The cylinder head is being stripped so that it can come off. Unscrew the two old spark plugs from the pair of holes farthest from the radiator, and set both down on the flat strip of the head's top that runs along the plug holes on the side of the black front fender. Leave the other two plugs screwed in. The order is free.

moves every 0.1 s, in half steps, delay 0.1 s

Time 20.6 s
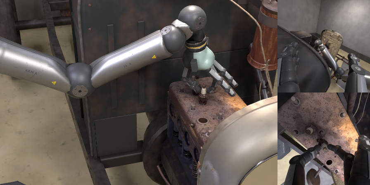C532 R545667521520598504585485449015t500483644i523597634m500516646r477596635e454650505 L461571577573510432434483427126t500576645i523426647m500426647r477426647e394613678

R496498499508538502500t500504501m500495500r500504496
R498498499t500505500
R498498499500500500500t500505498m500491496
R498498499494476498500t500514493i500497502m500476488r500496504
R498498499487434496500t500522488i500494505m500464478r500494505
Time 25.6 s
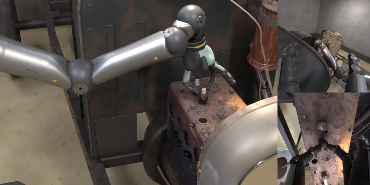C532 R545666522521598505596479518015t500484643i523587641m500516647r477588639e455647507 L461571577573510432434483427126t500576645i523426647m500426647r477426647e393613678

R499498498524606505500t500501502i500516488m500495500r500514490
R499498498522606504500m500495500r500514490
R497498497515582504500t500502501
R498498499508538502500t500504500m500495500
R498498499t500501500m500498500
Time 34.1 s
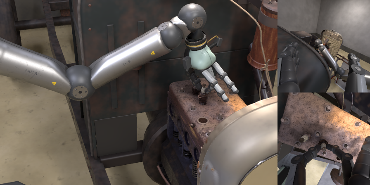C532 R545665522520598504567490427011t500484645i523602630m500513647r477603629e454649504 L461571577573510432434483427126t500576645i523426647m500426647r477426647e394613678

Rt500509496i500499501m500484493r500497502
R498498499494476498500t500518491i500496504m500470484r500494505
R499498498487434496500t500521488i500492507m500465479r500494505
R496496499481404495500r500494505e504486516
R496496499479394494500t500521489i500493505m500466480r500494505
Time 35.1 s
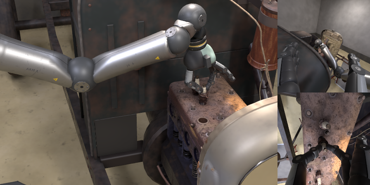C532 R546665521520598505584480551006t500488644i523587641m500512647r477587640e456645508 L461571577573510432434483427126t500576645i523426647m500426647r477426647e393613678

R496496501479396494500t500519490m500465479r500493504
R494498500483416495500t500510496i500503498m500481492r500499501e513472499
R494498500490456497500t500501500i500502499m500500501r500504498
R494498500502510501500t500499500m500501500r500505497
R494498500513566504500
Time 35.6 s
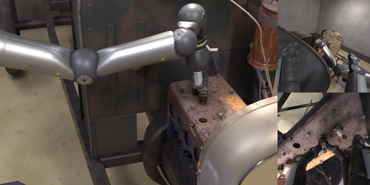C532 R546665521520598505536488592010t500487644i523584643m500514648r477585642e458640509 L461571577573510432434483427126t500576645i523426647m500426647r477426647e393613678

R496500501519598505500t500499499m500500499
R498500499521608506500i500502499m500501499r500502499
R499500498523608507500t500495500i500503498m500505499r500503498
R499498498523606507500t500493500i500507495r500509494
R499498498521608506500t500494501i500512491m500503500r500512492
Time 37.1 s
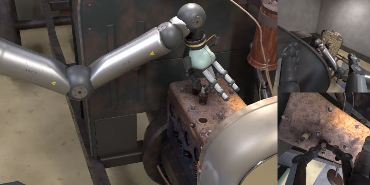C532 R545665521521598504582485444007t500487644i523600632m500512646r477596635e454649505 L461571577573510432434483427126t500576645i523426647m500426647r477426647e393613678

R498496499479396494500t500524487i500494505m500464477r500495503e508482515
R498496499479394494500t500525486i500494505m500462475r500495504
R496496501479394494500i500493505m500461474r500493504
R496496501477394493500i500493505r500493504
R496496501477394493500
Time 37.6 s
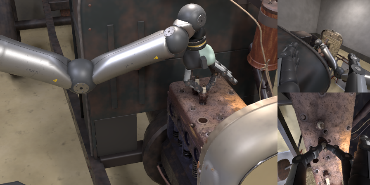C532 R546665521521598505589479542006t500488643i523590639m500512646r477587641e456645508 L461571577573510432434483427126t500576645i523426647m500426647r477426647e394613678

R496496501479394494500i500496502m500460473r500494503
R493496502479394494500i500499501r500494503
R493496502483418495500t500513494m500477489r500498501e512472501
R493498502490458497500t500501500i500502499m500500501r500503498
R491498502501510502500t500499500m500501500r500504498
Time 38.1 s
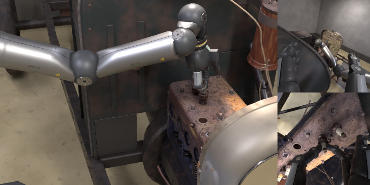C532 R546665521521598505533488594007t500488644i523588641m500512646r477582643e458640509 L461571577573510432434483427126t500576645i523426647m500426647r477426647e393613678

R494498500513564506500
R496500499519598505500t500500499m500500499
R499500498521608506500t500500499m500500499
R499500498523610507500t500497499m500503499
R499498498524608505500t500496500
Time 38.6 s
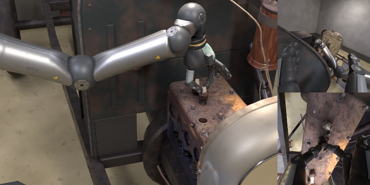C532 R545665522520598505590480538012t500485643i523589640m500515646r477585641e456645508 L461571577573510432434483427126t500576645i523426647m500426647r477426647e393613678

R497498497522606504500
R499498498521606506500i500504497r500506497 L496498499
R498500499523606507500t500501502i500514489m500497501r500517488
R499498498522606504500
R497498497515582504500t500503501m500496500
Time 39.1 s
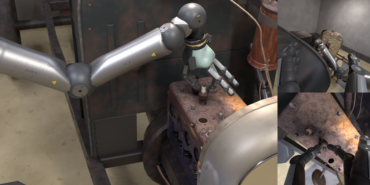C532 R545665522520598505584485448016t500483644i523597634m500516646r477596635e454648506 L461571578573510432434483427126t500576645i523426647m500426647r477426647e393613678

R496498499508538502500t500505500m500495500
R498498499t500503499i500501499m500495498
R498498499501500498500t500513494i500498502m500480490r500499501
Rt500522488i500495504m500466480r500495504
Rt500526485i500493505m500462474r500492506
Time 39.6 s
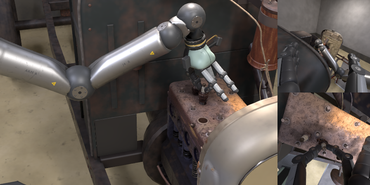C532 R545665521521598505567489426007t500487644i523600631m500512646r477600631e454650504 L461571577573510432434483427126t500576645i523426647m500426647r477426647e393613678

R498496499496476499500i500494505r500493505
R498496499487434496500i500494505m500462475r500494505
R498496499481404495500t500520490i500493505m500469482r500493504
R498496501479394494500t500514494m500476488r500493504e508480515
R498496501477394493500t500517492i500495503m500472484r500495503
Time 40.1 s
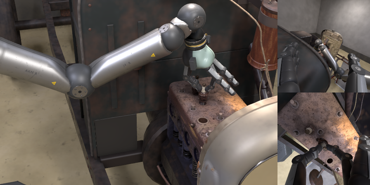C532 R545665521520598505596481482007t500488643i523590639m500512646r477588641e455648506 L461571577573510432434483427126t500576645i523426647m500426647r477426647e393613678

R498496501477396493500t500520490i500494503m500467480
R496496501479394494500t500522488i500494504m500464477r500504497
R496496501479394494500t500524486i500494503m500461473
R495498503479396494500t500524487 L496498499
R493496502479396494500i500498501
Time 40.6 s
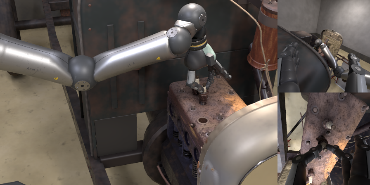C532 R546665521521598505572481567006t500488643i523583643m500512646r477583644e456644508 L461571577573510432434483427126t500576645i523426647m500426647r477426647e393613678

R493496502482416497500t500512494i500501500m500478489r500503498e514470502
R493498502490456499500t500499500i500502499m500499500r500501500
R491498502502510501500m500501500
R492498500512564503500
R496500501519598505500t500500499m500500499
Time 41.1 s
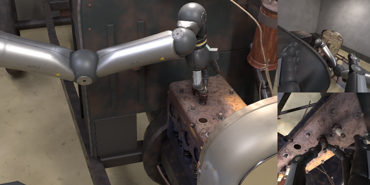C532 R545664521520598505551485585010t500486644i523583643m500514647r477583643e457641510 L461571577573510432434483427126t500576645i523426647m500426647r477426647e393613678

R499500498521608506500t500499500i500502499m500501500
R499500498523608507500t500496500i500504498m500504500r500503498
R499498498523608507500m500504500
R497498497521606506500i500502499m500503500r500502499
R499498498522608504500i500503498m500501500r500504498
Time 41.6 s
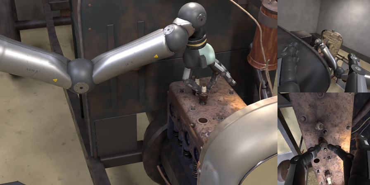C532 R545665522520598505598480508017t500483644i523587641m500518646r477586642e455646508 L461571577573510432434483427126t500576645i523426647m500426647r477426647e393613678

R499500498522608504500t500501501i500516488m500496500r500516487
R499498498521606506500t500502501m500495500
R499498498517582505500m500495500
R496500499508538500500t500503501m500495500
Rt500504500m500496500
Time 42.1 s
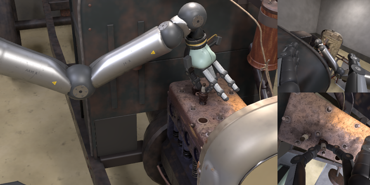C532 R545665521520598505567489427012t500484645i523602630m500514647r477597634e454649504 L461571577573510432434483427126t500576645i523426647m500426647r477426647e394613678

R498498499500500500500t500502500m500499500
R498498499494476498500t500509496i500499501m500483492r500503497
R498498499487434496500t500519490i500496504m500469482r500501500
R498498499481404495500t500524487i500492506m500463476r500497502
R498496499479396494500t500523487i500493506m500463476r500495504e508480515
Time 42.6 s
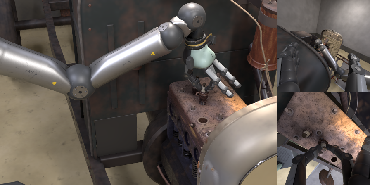C532 R545665521520598504587484453007t500487644i523600631m500511646r477597634e454649505 L461571577573510432434483427126t500576645i523426647m500426647r477426647e393613678

R496496501479396494500t500525486i500494505m500461474r500494505
R496496501479394494500i500493505m500461473r500493505
R496496501479394494500t500524487i500494504m500460473r500496503
R496496501477394493500r500497502
R495496503477394493500i500496503r500498501 L496498499
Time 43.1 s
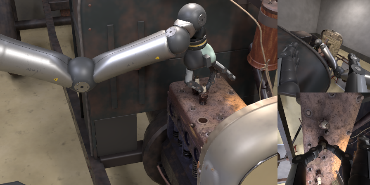C532 R546665521521598505584480550006t500488643i523589639m500512646r477590639e456645508 L461571577573510432434483427126t500576645i523426647m500426647r477426647e394613678

R493496502478394496500i500495503r500499500
R493496502483416495500t500512495i500498501m500477489
R493496502490456497500t500501500i500502498m500499500r500502499
R491498502502510501500t500500499m500501500
R494498500513566504500t500500499i500503498r500500501
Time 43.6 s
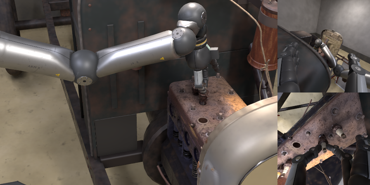C532 R546664521521598505536487592010t500486644i523588640m500514647r477590639e458641510 L461571577573510432434483427126t500576645i523426647m500426647r477426647e394613678

R496500501521600508500t500500499m500500499r500499500
R499500498521608506500t500500499m500500499
R499500498521606506500t500497500m500503500
R499498498523608507500t500496500m500503500
R499498498524608505500m500503500
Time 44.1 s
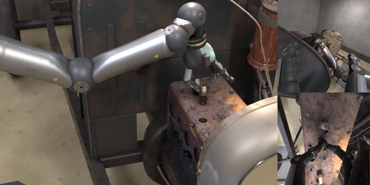C532 R545665522520598505594480529013t500485643i523589639m500516647r477585643e456646508 L461571577573510432434483427126t500576645i523426647m500426647r477426647e394613678

R499498498522606504500i500504497 L496498499
R498498499521606506500t500501501i500513490m500496500r500518486
R499498498521606506500
R499500498518582503500m500495500
R498500499508540500500t500503501m500495500
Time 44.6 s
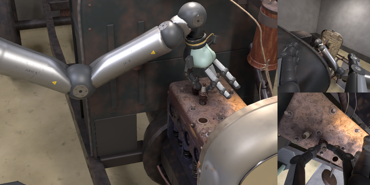C532 R546665522520598505570489429013t500483644i523601630m500514647r477596635e454649504 L461571578573510432434483427126t500576645i523426647m500426647r477426647e393614678

R498498499502508501500t500503501
Rt500504501m500500499
Rt500504498m500491496r500505496
Rt500514493i500495504m500476488r500502498
R499498498498492499500t500522487i500494505m500464478r500498501
R496498499490456497500t500523487i500494505m500463476r500494504
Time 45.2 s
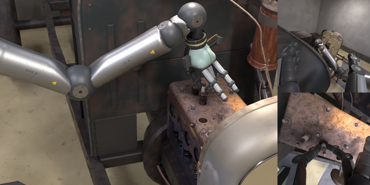C532 R546665522520598505567490427008t500486645i523601630m500512646r477599632e455649504 L461571578573510432434483427126t500576645i523426647m500426647r477426647e393614678

R496496499483416495500t500524487i500494505m500462476r500495504e502488513 L497498497
R496496499479398494500t500524487i500493505m500461475r500497502
R496496499479394494500t500525486i500493505m500461473
R494496498479394494500t500524486i500493504m500460473r500499501
R494496498479394494500t500523487i500493504m500461474r500497502
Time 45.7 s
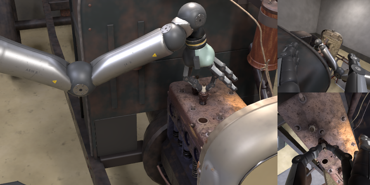C532 R546665522520598505598480502006t500488644i523590639m500512646r477590639e455647507 L461571577573510432434483427126t500576645i523426647m500426647r477426647e393613678

R494496498479396494500i500493504
R494496498479396494500t500522488i500493504r500498501
R494496500477396493500e515468506
R494496500479402494500
R492492500487438496500i500498501r500498501e506488500
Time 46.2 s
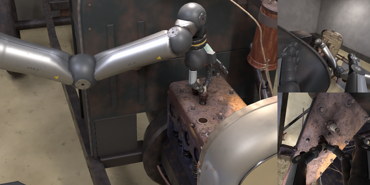C532 R546664521521598505557484580006t500488643i523581644m500512646r477587641e457642509 L461571577573510432434483427126t500576645i523426647m500426647r477426647e393613678

R492488500496478499500e498502499
Rr500497502e501502496
hold
hold
hold
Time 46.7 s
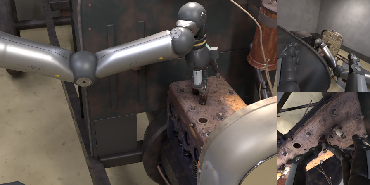C532 R546664521520598505532488594006t500488643i523580645m500512646r477584643e457641510 L461571577573510432434483427126t500576645i523426647m500426647r477426647e393613678

R494490500498500499500t500512495m500478490
R494492500500504500500t500500499m500499500r500501500
R494494498508542502500t500499500m500501500
R496496499517586505500
R499498498521606506500t500499500m500500499
R499502498521608506500m500500499
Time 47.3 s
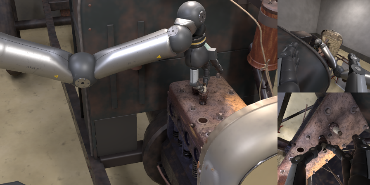C532 R545663522520598505559484579010t500486644i523580645m500514647r477585643e457643509 L460571577573510432434483427126t500576645i523426647m500426647r477426647e393613678

R501502498522608504500t500496500m500503499
R499500498522606504500t500497500
R499498498522606504500t500498500
R499500498523606507500t500499501i500523484m500498500r500518486
R501500498523606507500t500502501m500496500
